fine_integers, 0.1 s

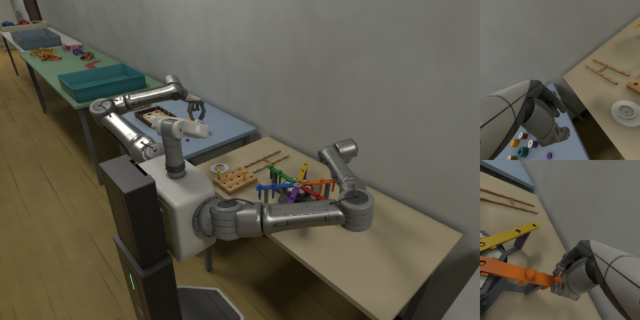R 726 -194 127, 3 -3 -100, 78 63 0, 12, tips 16 36 135, 25 64 136, 6 64 136, -11 43 68. L 472 522 247, 0 0 -100, -100 4 0, 28, tips 15 -28 134, 26 -73 136, 7 -73 135, -11 -43 71. Base. Camera -362 -841 952, 54 66 -52, 77 -64 -1
72624,-19431,12719,13365,27940,-258,1235,1597,3557,13537,2508,6431,13557,636,6392,13649,-1067,4346,6833,47234,52184,24739,21697,-22678,20,2819,1492,-2842,13415,2586,-7277,13556,696,-7284,13518,-1056,-4344,7095,0,0,0

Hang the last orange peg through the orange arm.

72603,-19400,13233,13366,27938,-255,1448,1597,3457,13537,2508,6631,13557,636,6592,13650,-1069,4347,6824,47238,52193,24732,21702,-22685,9,2855,1513,-2868,13413,2586,-7294,13560,693,-7201,13511,-1063,-4325,7115,1,-2,-5
